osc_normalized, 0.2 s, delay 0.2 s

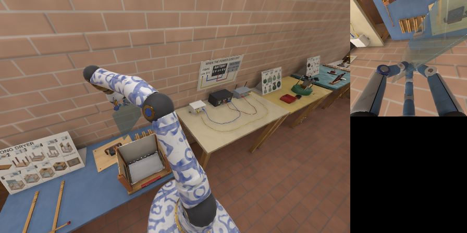R 661 109 1205, 37 -30 -88, 66 75 2, 0, tips 0 -8 146, 4 5 146, -6 5 145. Base. Camera 15 112 1616, 66 -35 -67, -47 -88 0

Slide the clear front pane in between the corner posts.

[-0.353, 0.014, -0.003, -0.006, -0.002, -0.265, 0.50, 0.000, 0.000, 0.000, 0.000, 0.000, 0.000, 0.000, 0.000, 0.000, 0.000, 0.000, 0.000]
